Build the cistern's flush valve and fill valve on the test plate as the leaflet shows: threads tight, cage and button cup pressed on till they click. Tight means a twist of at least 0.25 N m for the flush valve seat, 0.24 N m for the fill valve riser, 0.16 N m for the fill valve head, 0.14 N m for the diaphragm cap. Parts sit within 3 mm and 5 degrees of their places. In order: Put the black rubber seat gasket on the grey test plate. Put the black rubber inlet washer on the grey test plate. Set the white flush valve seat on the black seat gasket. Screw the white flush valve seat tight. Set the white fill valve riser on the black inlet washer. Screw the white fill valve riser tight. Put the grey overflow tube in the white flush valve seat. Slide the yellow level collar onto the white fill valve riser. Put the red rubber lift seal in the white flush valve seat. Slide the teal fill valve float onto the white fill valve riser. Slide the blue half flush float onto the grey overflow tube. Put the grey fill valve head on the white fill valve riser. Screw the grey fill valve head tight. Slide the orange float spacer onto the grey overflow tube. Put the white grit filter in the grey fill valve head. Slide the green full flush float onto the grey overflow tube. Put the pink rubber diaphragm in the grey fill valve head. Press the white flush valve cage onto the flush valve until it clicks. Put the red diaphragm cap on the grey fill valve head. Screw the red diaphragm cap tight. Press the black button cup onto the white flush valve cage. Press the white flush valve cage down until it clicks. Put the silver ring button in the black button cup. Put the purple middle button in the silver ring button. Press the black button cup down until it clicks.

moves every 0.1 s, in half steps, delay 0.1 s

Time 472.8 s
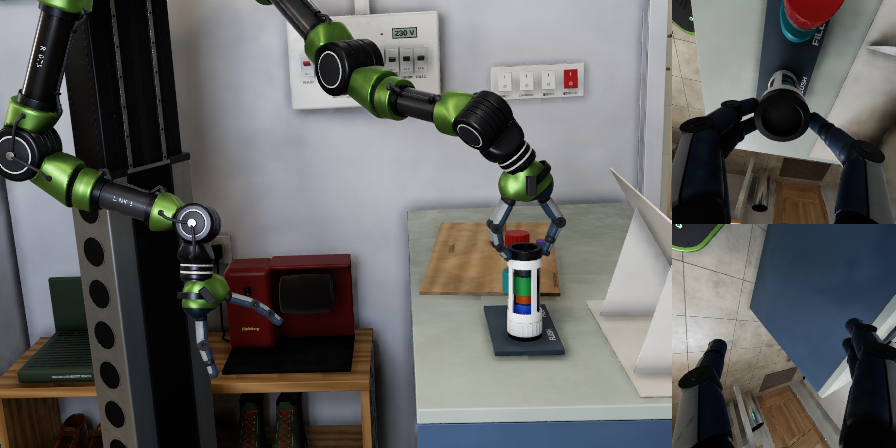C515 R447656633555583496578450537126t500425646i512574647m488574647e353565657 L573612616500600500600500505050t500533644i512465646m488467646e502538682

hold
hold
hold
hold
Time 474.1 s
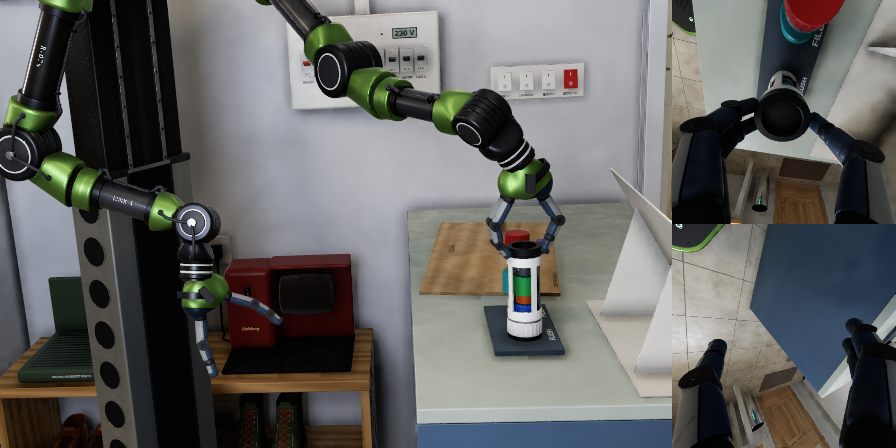C515 R447656634555583496578450538126t500425646i512574647m488574647e353565657 L573612616500600500600500505050t500533644i512465646m488467646e502539682

L500502503
L500506503
L500510503
L499512504
L499514504
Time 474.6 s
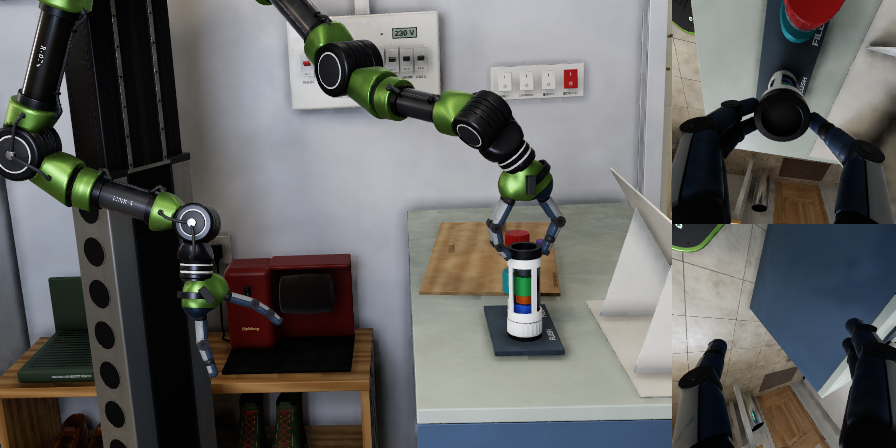C515 R447656634555583496578450538126t500425646i512574647m488574647e353565657 L573613616500600500600500505050t500533644i512465646m488467646e502538682

L497516506
hold
hold
hold
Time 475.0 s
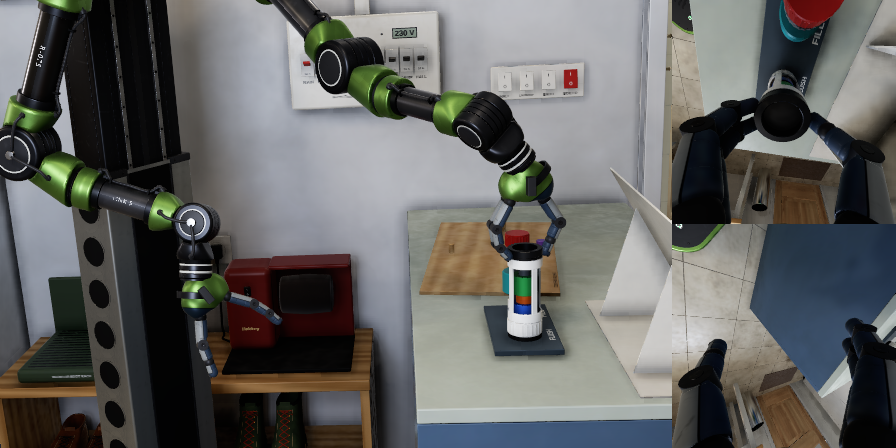C515 R447656634555583496578450538126t500425646i512574647m488574647e353565657 L573613616500600499600500505050t500533644i512465646m488467646e503537681

L497506506
L497498506
L497496506
L499494504
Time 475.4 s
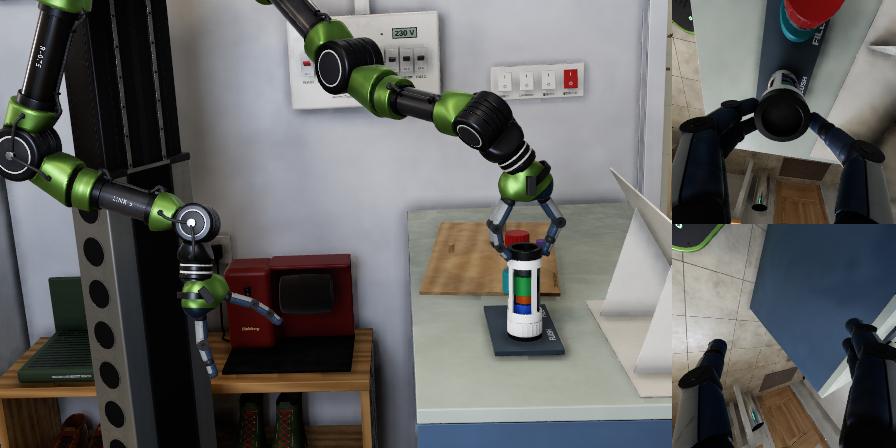C515 R447656633555583496578450537126t500425646i512574647m488574647e353565657 L573613616500600500600500505050t500533644i512465646m488467646e503538682

L497492506
hold
hold
hold
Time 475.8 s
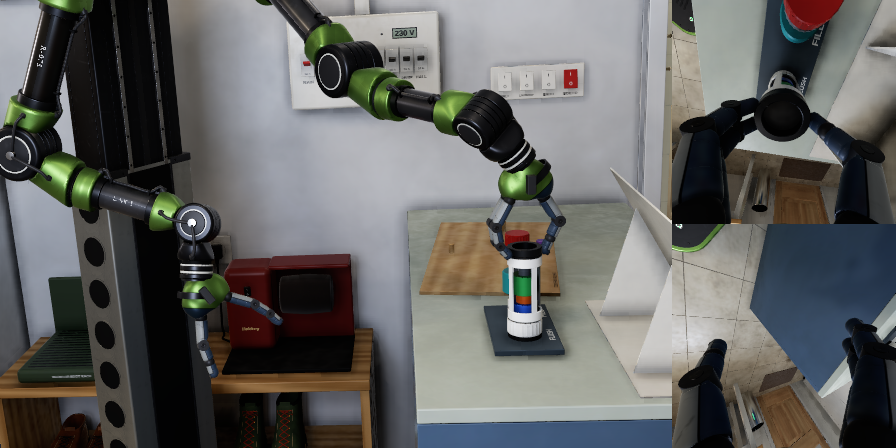C515 R447656634555583496578450538126t500425646i512574647m488574647e353565657 L573612616500600500600500505050t500533644i512465646m488467646e502539682

hold
hold
L500490500
L500484503
L500490503
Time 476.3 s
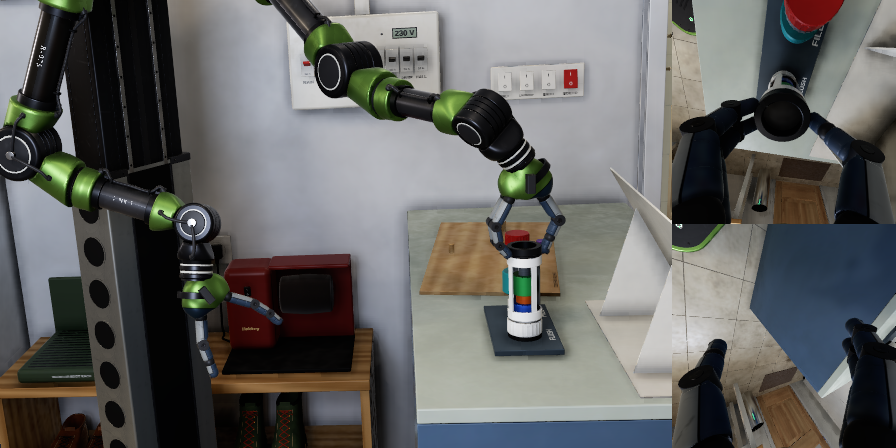C515 R447656634555583496578450538126t500425646i512574647m488574647e353565657 L573611616500600500600500505050t500533644i512465646m488467646e502539682

L499502504
L499508504
hold
L499502501
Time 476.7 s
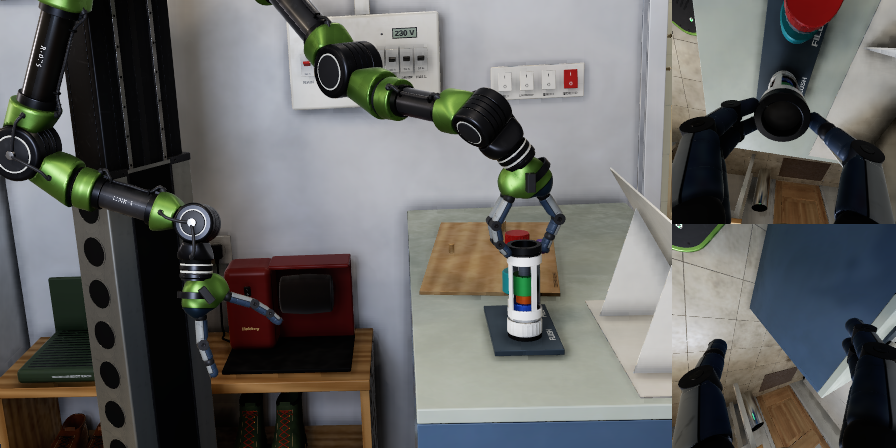C515 R447656634555583496578450538126t500425646i512574647m488574647e353565657 L573612617500600500600500505050t500533644i512465646m488467646e502539682

hold
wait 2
L499502504
L499506504
L500512503
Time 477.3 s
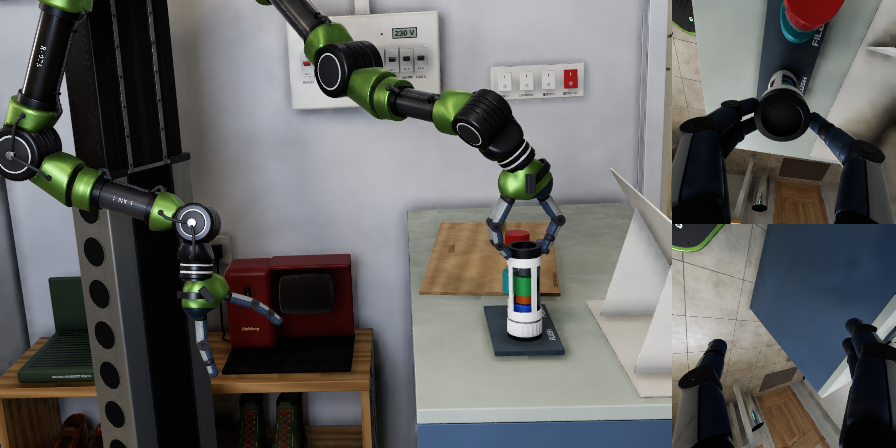C515 R447656634555583496578450538126t500425646i512574647m488574647e353565657 L573612616500600500600500505050t500533644i512465646m488467646e502539682

L500514503
L499516504
L497518506
L497520506
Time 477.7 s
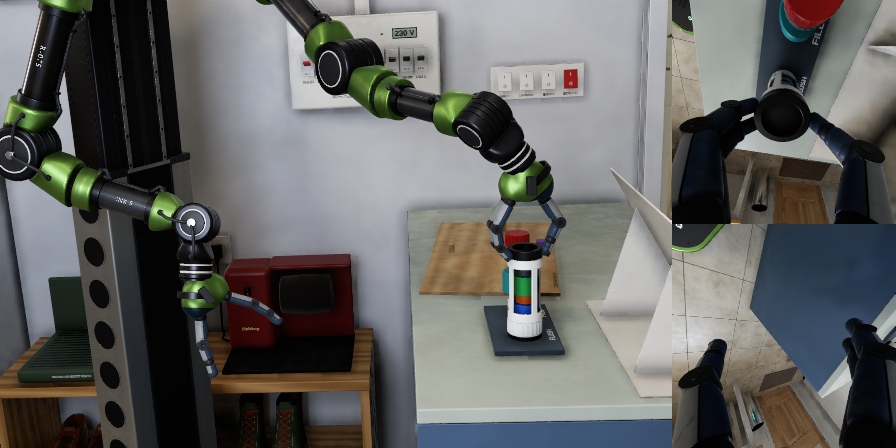C515 R447656634555583496578450538126t500425646i512574647m488574647e353565657 L573613616500600499600500505050t500533644i512465646m488467646e503537681

hold
hold
L497518506
hold
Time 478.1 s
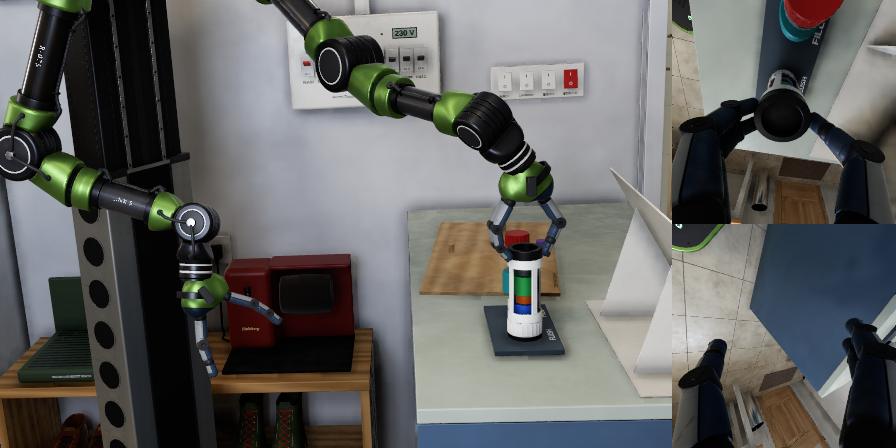C515 R447656634555583496578450538126t500425646i512574647m488574647e353565657 L573613616500600499600500505050t500533644i512465646m488467646e503536681

hold
L497508506
L497500506
L497496506
L497494506
hold
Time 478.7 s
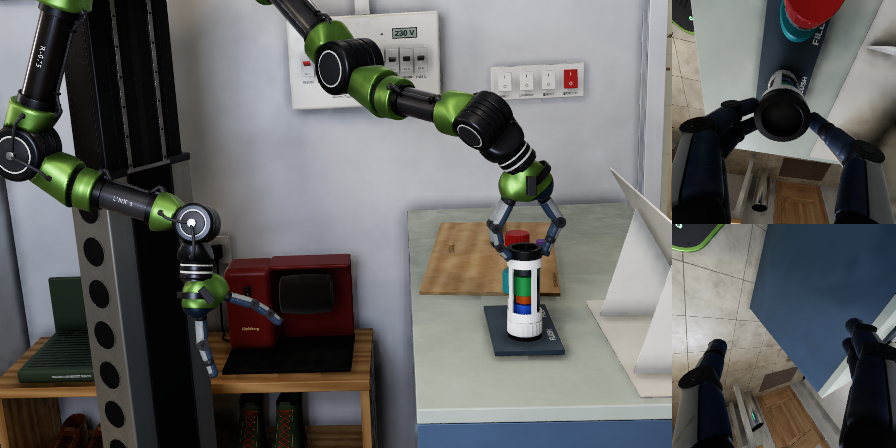C515 R447656633555583496578450537126t500425646i512574647m488574647e353565657 L573613616500600500600500505050t500533644i512466646m488467646e502538682

L499494504
hold
L499494504
hold
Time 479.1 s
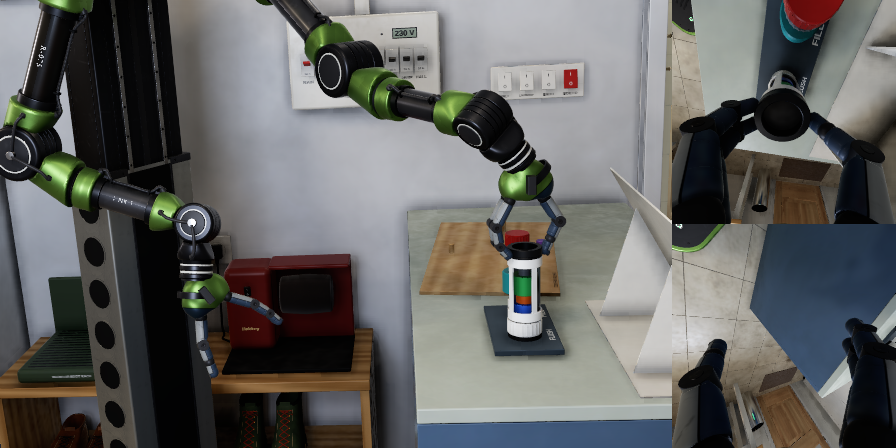C515 R447656634555583496578450538126t500425646i512574647m488574647e353565657 L573612616500600500600500505050t500533644i512465646m488467646e502539682

hold
L500490503
L500484503
L499490504
L499502504
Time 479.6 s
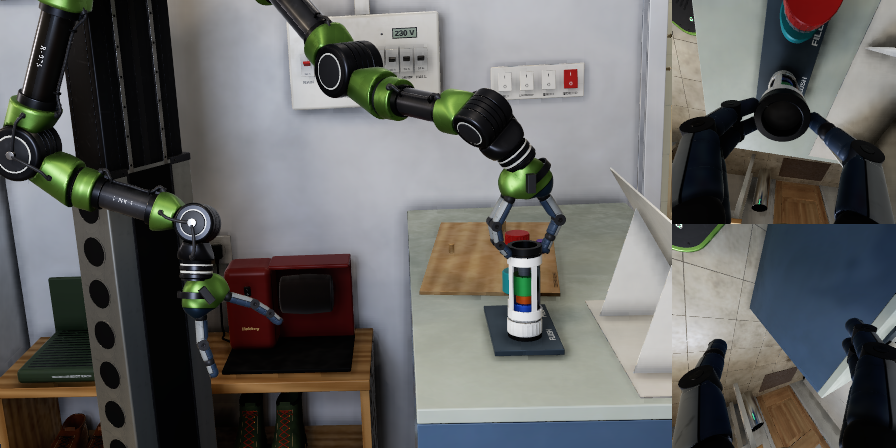C515 R447656634555583496578450538126t500425646i512574647m488574647e353565657 L573611616500600500600500505050t500533644i512465646m488467646e502539682

hold
L497506503
hold
hold
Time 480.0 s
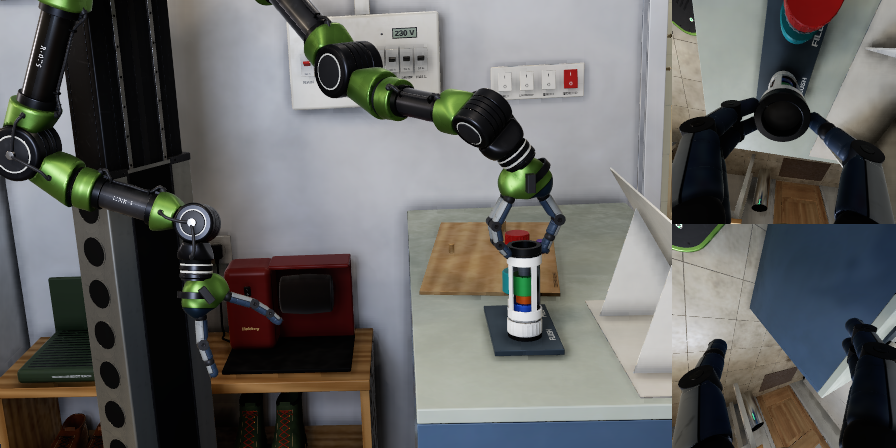C515 R447656634555583496578450538126t500425646i512574647m488574647e353565657 L573612617500600500600500505050t500533644i512465646m488467646e502539682

hold
hold
L500502503
L500508503
L500512503
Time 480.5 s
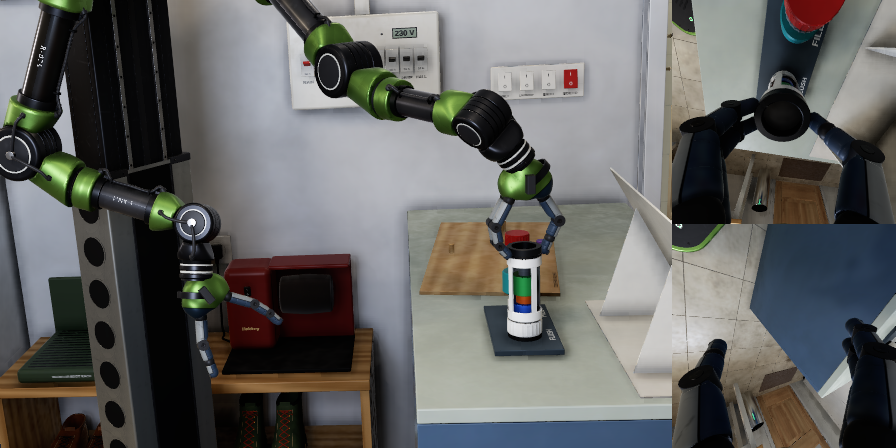C515 R447656634555583496578450538126t500425646i512574647m488574647e353565657 L573612616500600500600500505050t500533644i512465646m488467646e502539682

L499516504
L499518504
L497522506
L497522506
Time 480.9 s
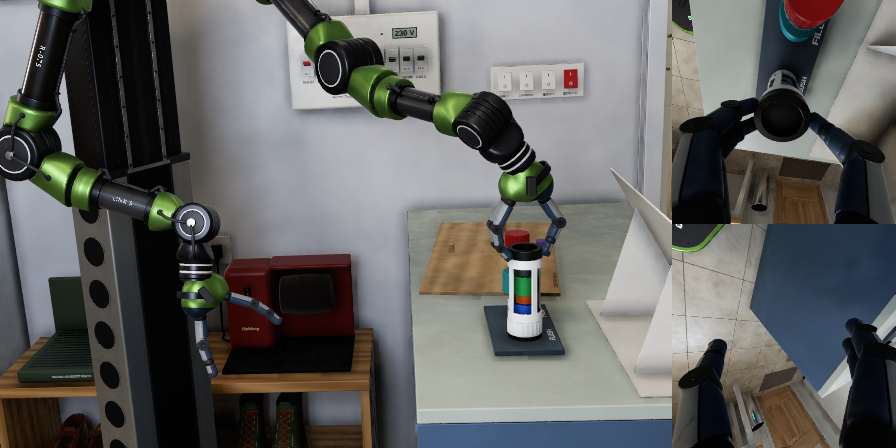C515 R447656634555583496578450538126t500425646i512574647m488574647e353565657 L573613616500600499600500505050t500533644i512465646m488467646e503537681

hold
L497522506
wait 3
L497510506
L497500506
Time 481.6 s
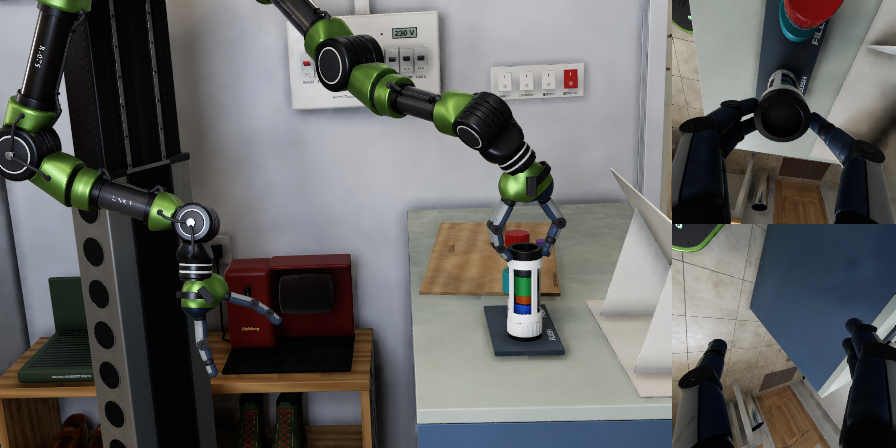C515 R447656634555583496578450538126t500425646i512574647m488574647e353565657 L573613616500600499600500505050t500533644i512465646m488467646e503536681

L497496506
L497494506
hold
L497494506
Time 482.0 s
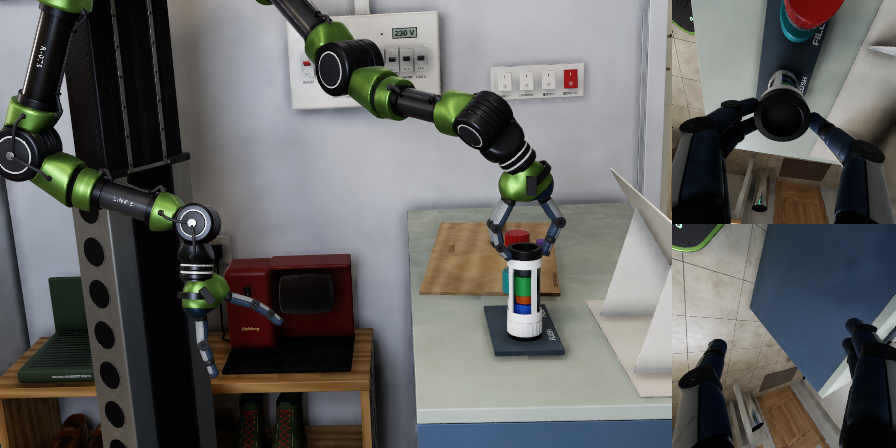C515 R447656633555583496578450537126t500425646i512574647m488574647e353565657 L573613616500600500600500505050t500533644i512466646m488467646e502538682

hold
hold
hold
hold
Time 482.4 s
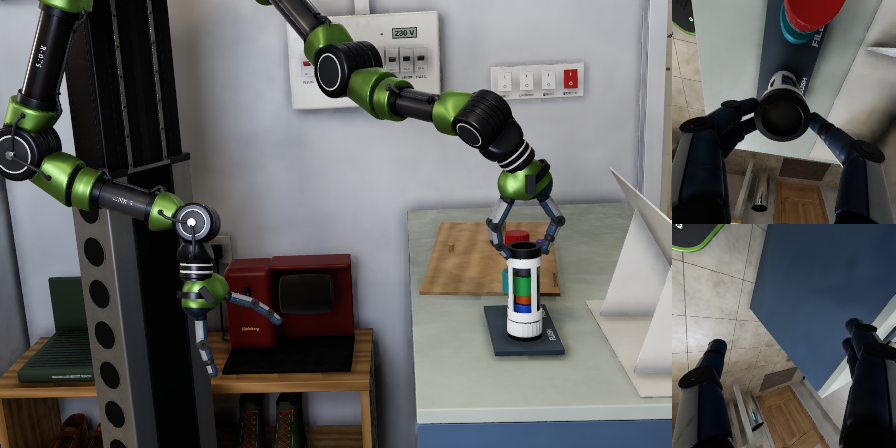C515 R447656634555583496578450538126t500425646i512574647m488574647e353565657 L573612617500600500600500505050t500533644i512465646m488467646e502539682

L499490501
L499484501
L500490503
L499500504
L499506504
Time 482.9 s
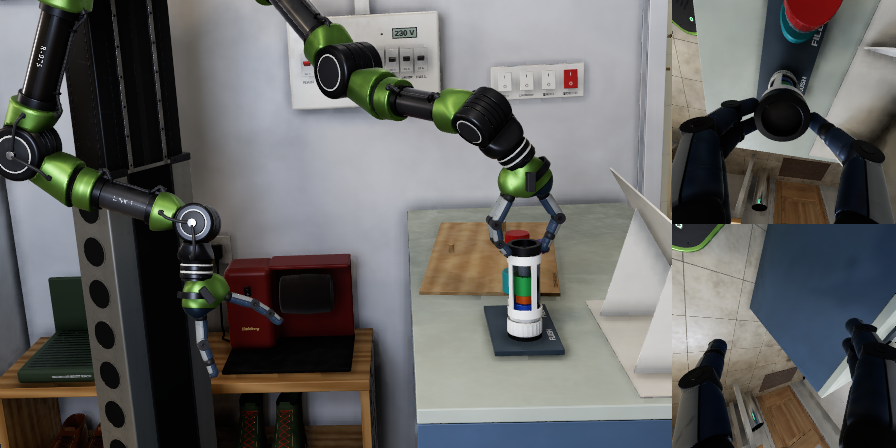C515 R447656634555583496578450538126t500425646i512574647m488574647e353565657 L573611616500600500600500505050t500533644i512465646m488467646e502539683

hold
hold
hold
hold
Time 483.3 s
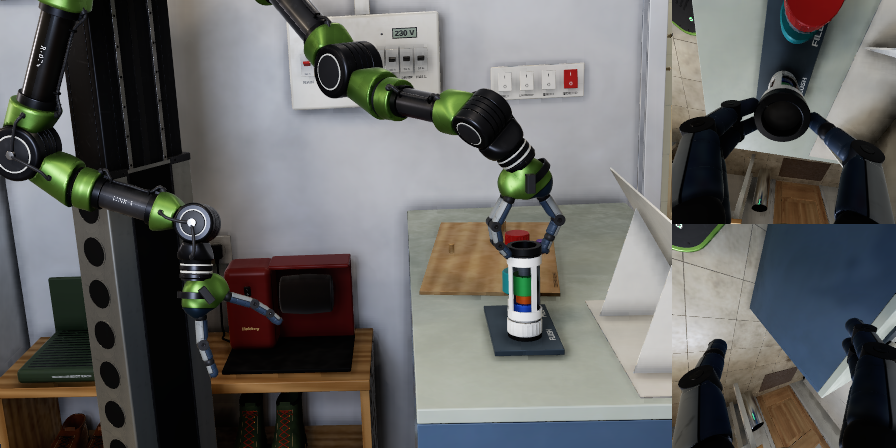C515 R447656634555583496578450538126t500425646i512574647m488574647e353565657 L573612616500600500600500505050t500533644i512465646m488467646e502539682

L499492504
L499484504
L499474504
L499468504
L497464503
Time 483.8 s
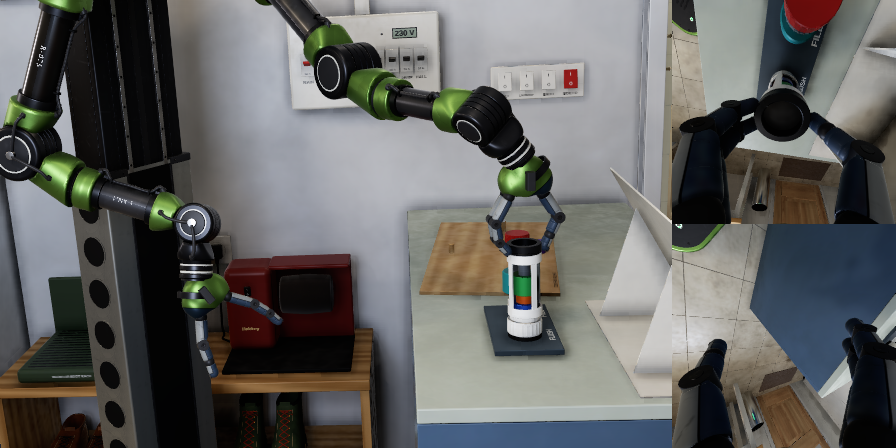C515 R447656634555583496578450538126t500425646i512574647m488574647e353565657 L573610617500600500600500505050t500533644i512465646m488467646e501540683

L497464503
L499472501
hold
hold
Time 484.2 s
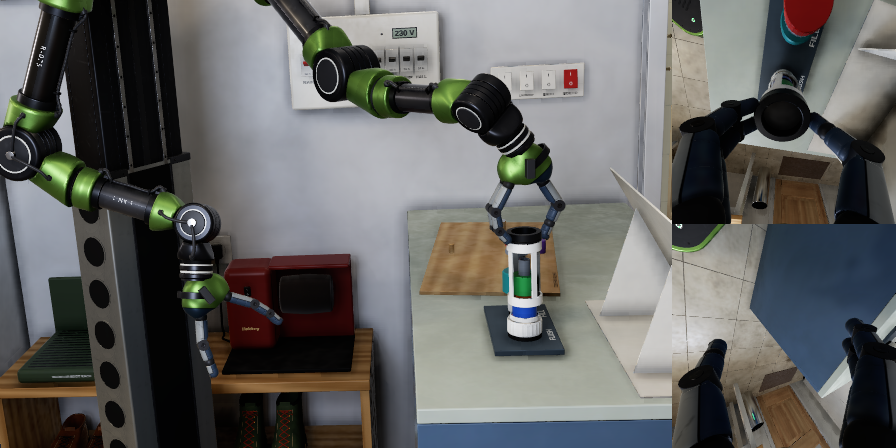C515 R447656634555583496578450538126t500425646i512574647m488574647e353565657 L573605617501600500600499505050t500533644i512465646m488467646e501541684

hold
hold
L500508500500500503500
L500518500
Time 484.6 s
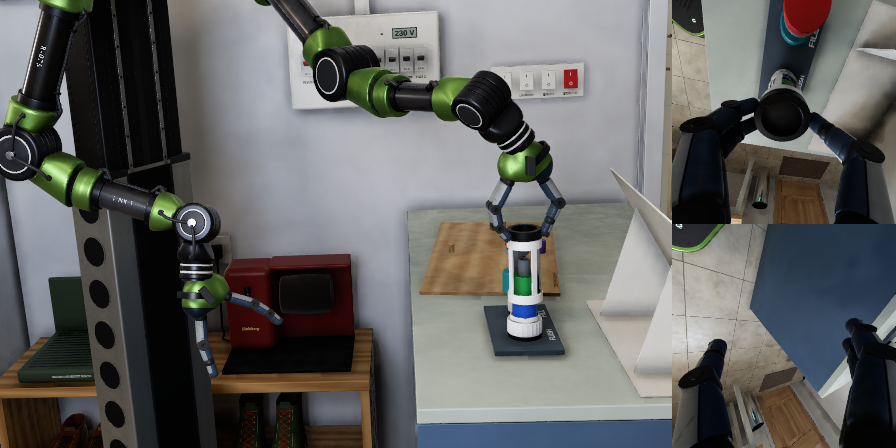C515 R447656634555583496578450538126t500425646i512574647m488574647e353565657 L573605617500600500600500505050t500533644i512465646m488467646e501540683

L500526500
L500526500
L499520501
hold
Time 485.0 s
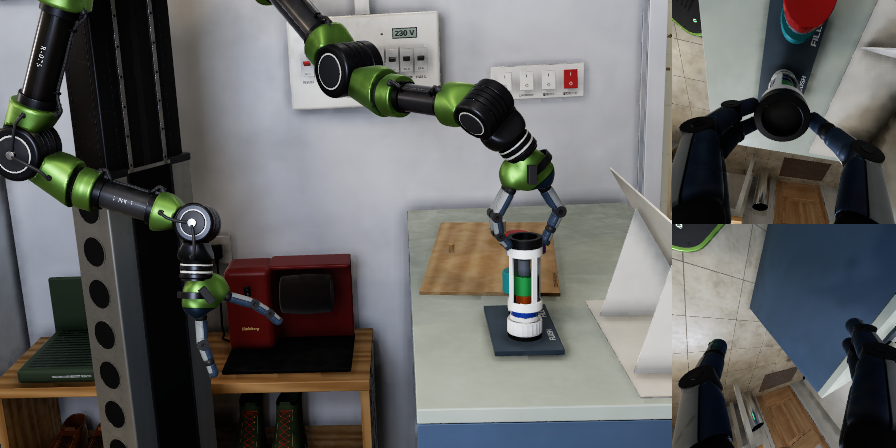C515 R447656634555583496578450538126t500425646i512574647m488574647e353565657 L573609616499600500600501505050t500533644i512465646m488467646e502538682

hold
hold
hold
L499502504
L499508504
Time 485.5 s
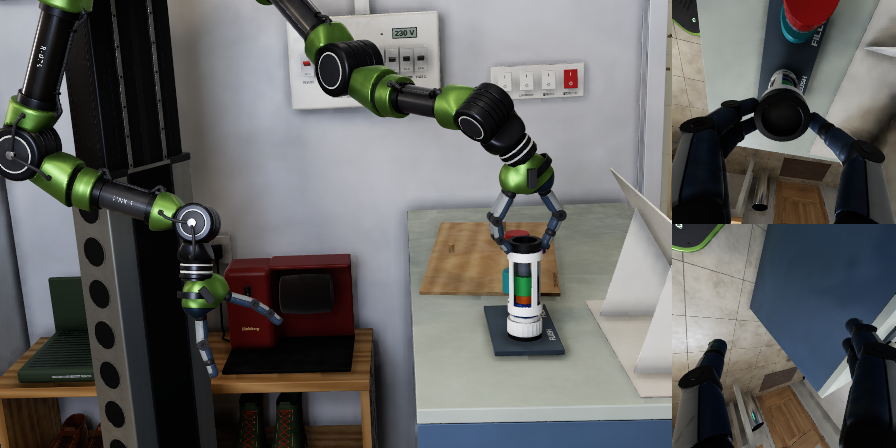C515 R447656634555583496578450538126t500425646i512574647m488574647e353565657 L573610616499600500600501505050t500533644i512465646m488467646e502538682

L499512504
L499514501
L499512501
L499512501
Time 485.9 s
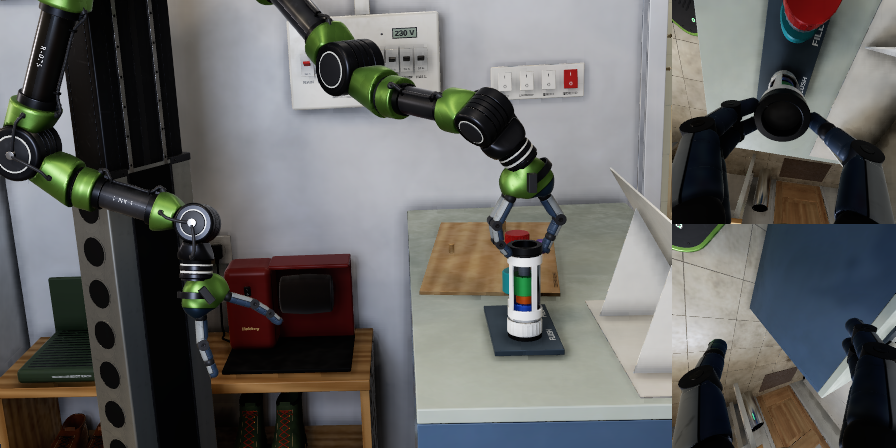C515 R447656634555583496578450538126t500425646i512574647m488574647e353565657 L573612616499600500600501505050t500533644i512465646m488467646e503538682

L499510501
L497512503
L499514504
L499516504
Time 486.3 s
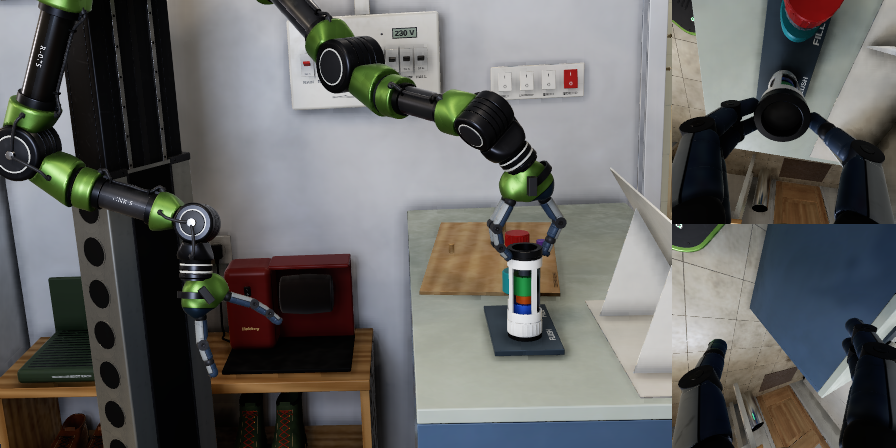C515 R447656634555583496578450538126t500425646i512574647m488574647e353565657 L573613616499600500600501505050t500533644i512465646m488467646e503536681

hold
hold
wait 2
L499506504
L499498504
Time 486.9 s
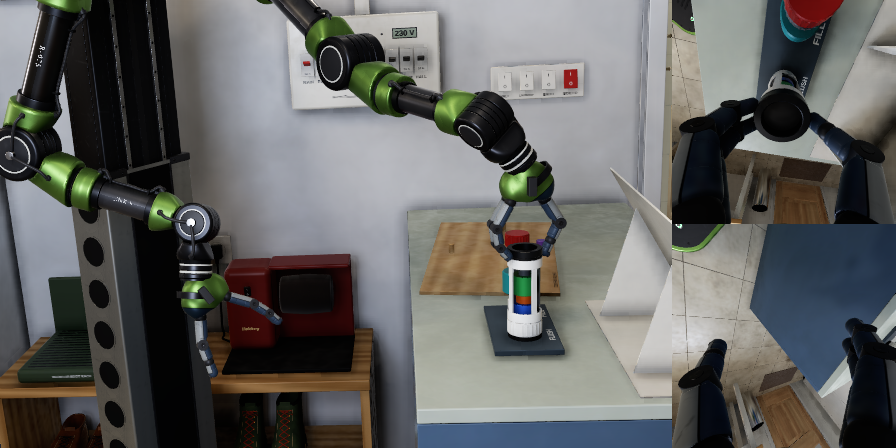C515 R447656634555583496578450538126t500425646i512574647m488574647e353565657 L573613616499600500600501505050t500533644i512465646m488466646e504536681

L499496504
L499494504
hold
hold
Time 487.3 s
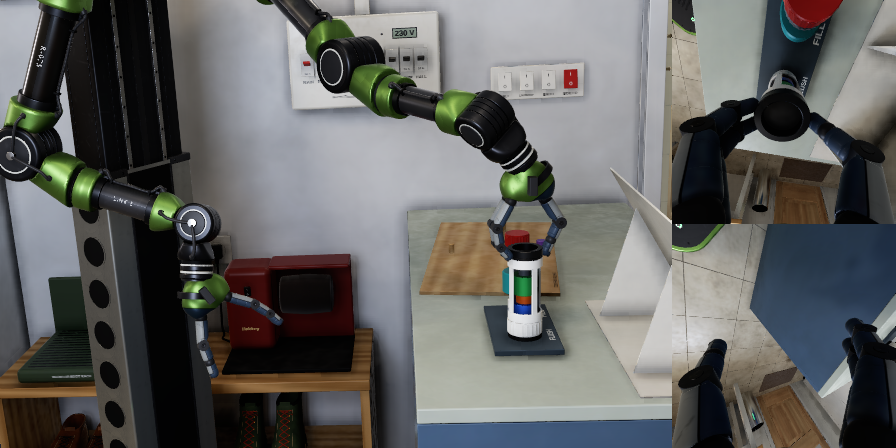C515 R447656633555583496578450537126t500425646i512574647m488574647e353565657 L573613616499600500600501505050t500533644i512465646m488467646e503537681

L497494503
hold
hold
hold
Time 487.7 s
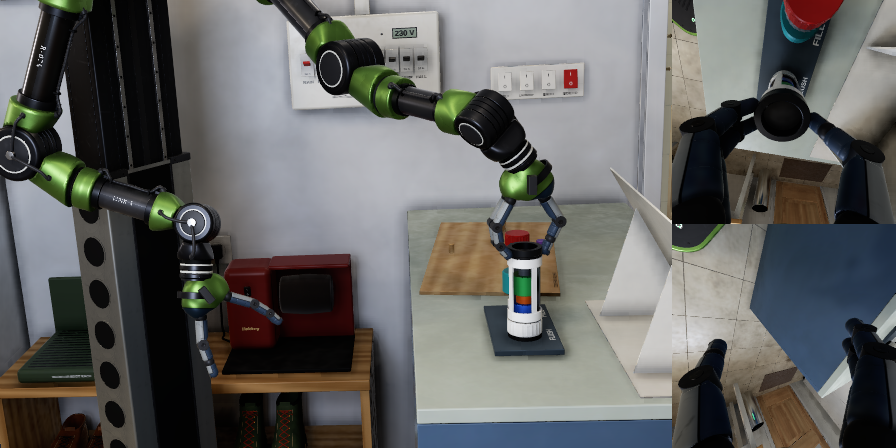C515 R447656634555583496578450538126t500425646i512574647m488574647e353565657 L573612616499600500600501505050t500533644i512465646m488467646e503537682

L499500501t500483495i500515497m500514497
Lt500501500i500501500m500501500
L497500503t500501500i500499500m500499500
L499500504t500502500i500497500m500497500
Lt500502500i500496500m500496500
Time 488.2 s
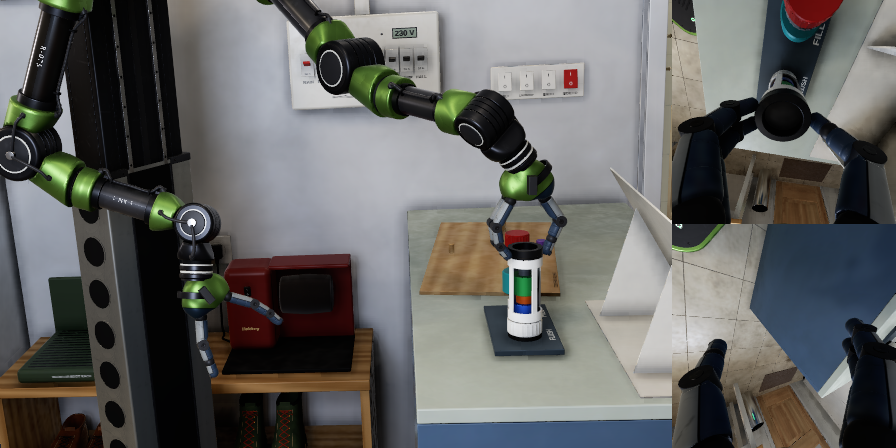C515 R447656634555583496578450538126t500425646i512574647m488574647e353565657 L573612616499600500600501505054t500536644i512463646m488465646e503537681

L499502504t500508500i500492500m500492500
L497506503t500509501m500492500
L497512503t500507501i500496500m500495500
L497518503
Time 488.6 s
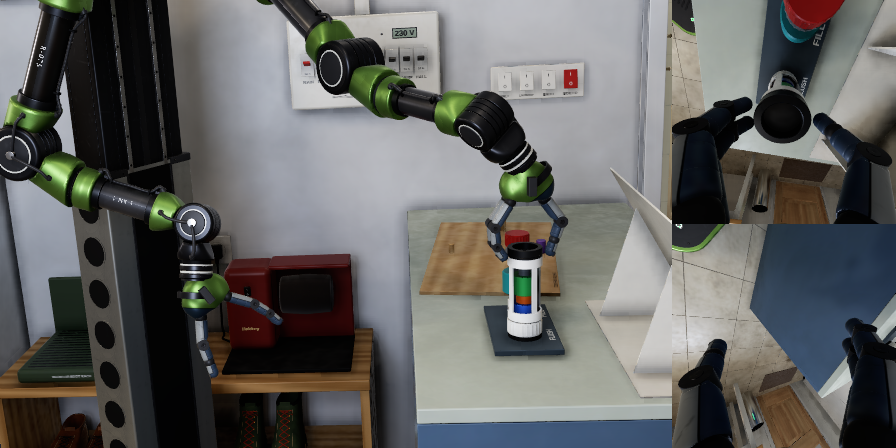C515 R447656634555583496578450538126t500425646i512574647m488574647e353565657 L573613616499600500600501505070t500544645i512457646m488457646e503537681

L497520503
hold
hold
hold
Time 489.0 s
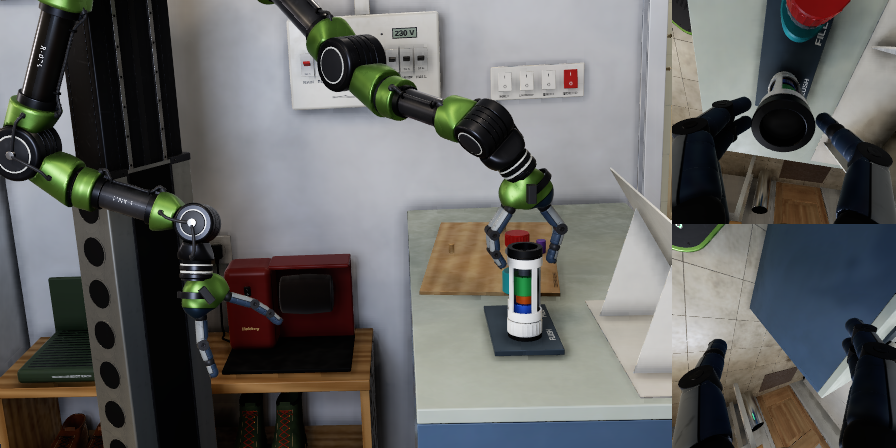C515 R447656634555583496578450538126t500425646i512574647m488574647e353565657 L573616616499600500600501505071t500545645i512457646m488457646e504536680

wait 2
Lt500495500i500505500m500505500
hold
Lt500495500i500505500m500505500
Lt500495500i500505500m500505500
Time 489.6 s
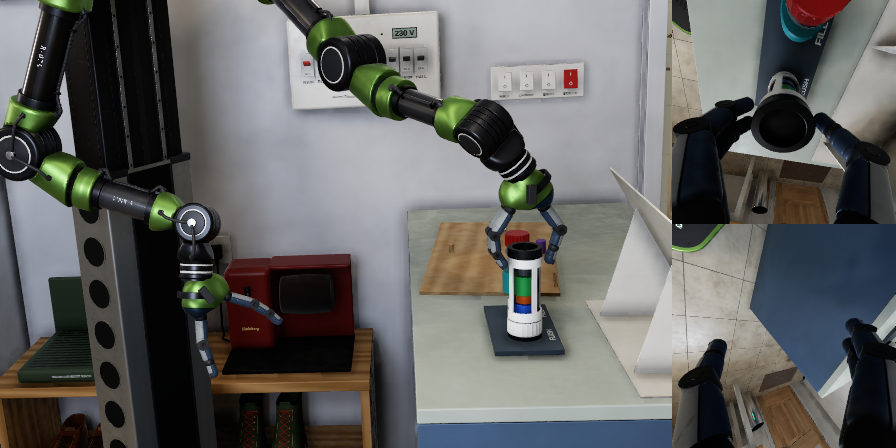C515 R447656634555583496578450538126t500425646i512574647m488574647e353565657 L573616616499600500600501505062t500541645i512461646m488461646e504536680

Lt500495500i500505500m500505500
Lt500495500i500505500m500505500
Lt500495500i500505500m500505500
Lt500499500i500501500m500500501
Lt500495499i500503499m500503499
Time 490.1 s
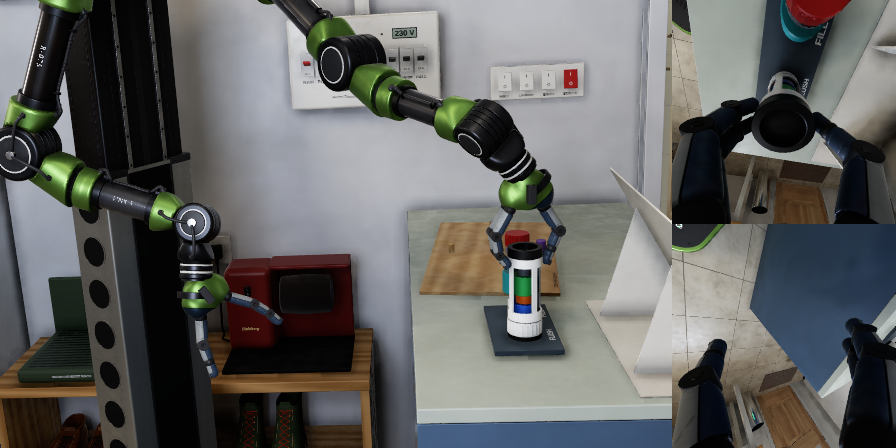C515 R447656634555583496578450538126t500425646i512574647m488574647e353565657 L573616616499600500600501505052t500535645i512465646m488466646e504536680

Lt500490498i500507499m500507499
Lt500486497i500511498m500511498
hold
Lt500487497i500512498m500511498
hold
Lt500487498
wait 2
L500500503t500478494i500518496m500518496
L499502501t500467489i500527493m500527493
L499506501t500466487i500528492m500528492
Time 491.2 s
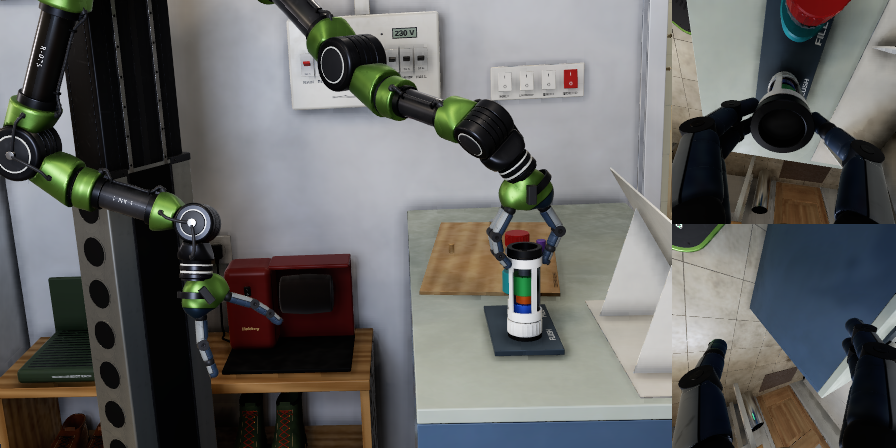C515 R447656634555583496578450538126t500425646i512574647m488574647e353565657 L573616616499600500600501505050t500534645i512466646m488466646e504535680

L497510503i500529492
L499512504501500499500m500528492
L497516506t500468488m500529492
hold
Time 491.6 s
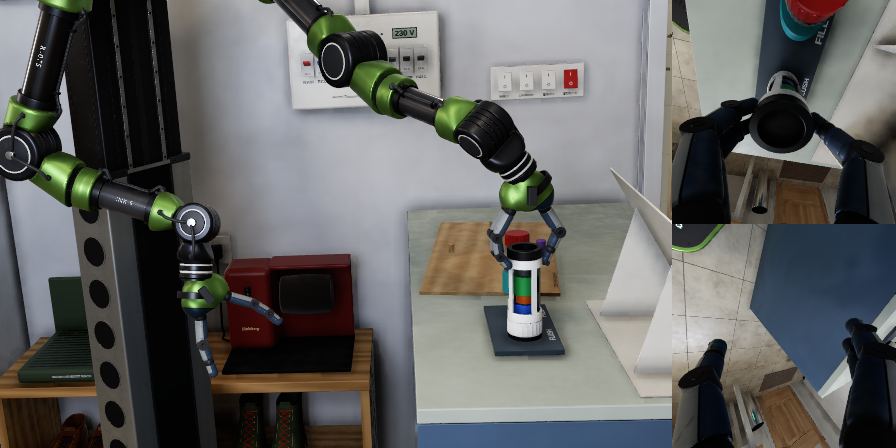C515 R447656634555583496578450538126t500425646i512574647m488574647e353565657 L573617616499600500600501505049t500533644i512465646m488466646e505533679

hold
hold
hold
hold
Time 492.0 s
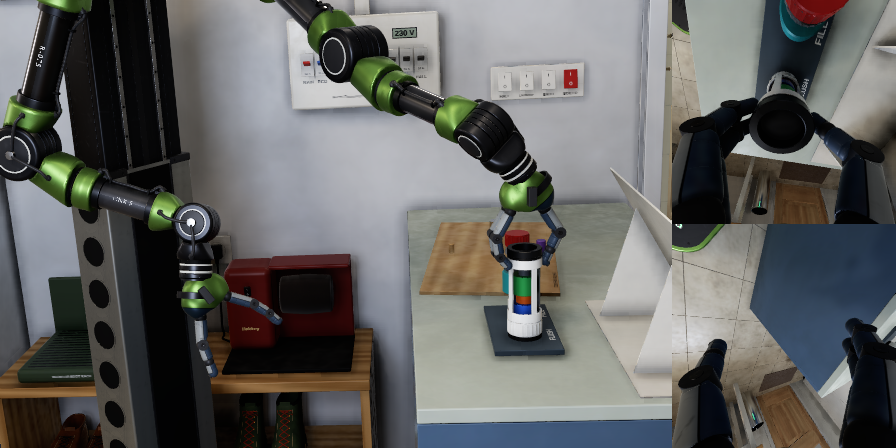C515 R447656634555583496578450538126t500425646i512574647m488574647e353565657 L573617616499600500600501505049t500533644i512465646m488466646e505532678

L499506504
L499500504
L499496504
L497494503
hold
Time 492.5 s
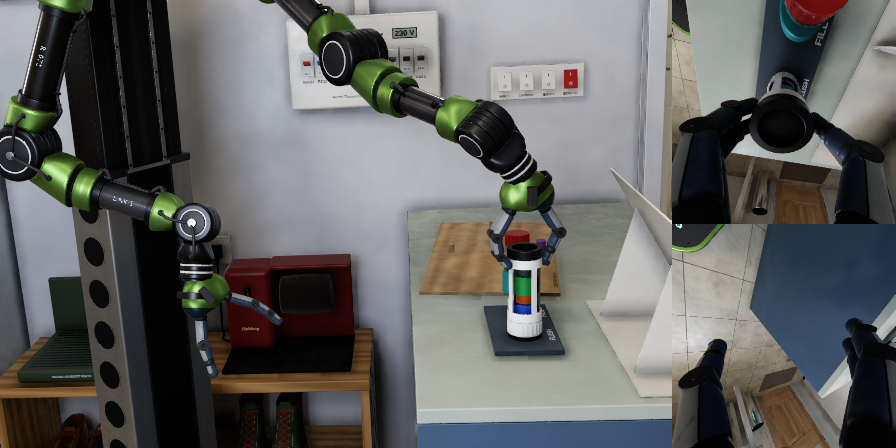C515 R447656634555583496578450537126t500425646i512574647m488574647e353565657 L573617616499600501600501505049t500533644i512466646m488466646e504534679

hold
hold
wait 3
L497494503
L497492503
